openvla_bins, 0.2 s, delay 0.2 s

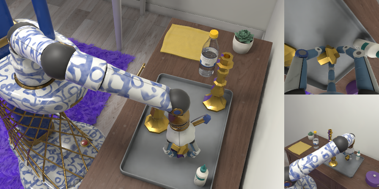R 134 182 1114, 16 64 75, -14 77 -63, 37, tips 0 -27 146, 21 12 145, -25 14 146. Base. Camera 1835, 0 -63 -77

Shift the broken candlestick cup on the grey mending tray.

125 130 127 126 102 80 40 128 128 128 128 128 128 128 128 128 128 128 128
